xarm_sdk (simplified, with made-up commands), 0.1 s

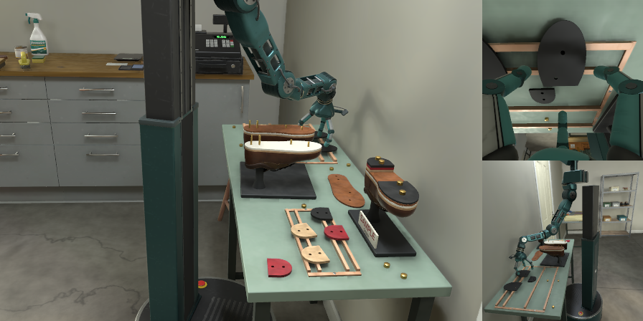R 314 445 62, -15 -5 -99, -22 -97 8, 112, tips 0 -64 152, 55 32 152, -56 32 152. Base. Camera 384 -1273 657, -19 90 -39, 97 22 3
arm.set_servo_cartesian([314.1, 445.4, 61.9, 175.5, 7.8, -13.2])
arm.set_gripper_position(643)
arm.move_thumb(0.0, -64.4, 152.3)
arm.move_index(55.4, 32.0, 152.1)
arm.move_middle(-55.5, 32.1, 152.0)
base.move(0.0, 0.0, 0.0)

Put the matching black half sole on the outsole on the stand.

arm.set_servo_cartesian([315.0, 446.7, 61.8, 176.0, 7.5, -13.1])
arm.set_gripper_position(644)
arm.move_thumb(0.0, -64.0, 152.2)
arm.move_index(55.8, 32.0, 152.1)
arm.move_middle(-55.7, 32.4, 152.0)
base.move(-0.2, 0.0, 0.0)
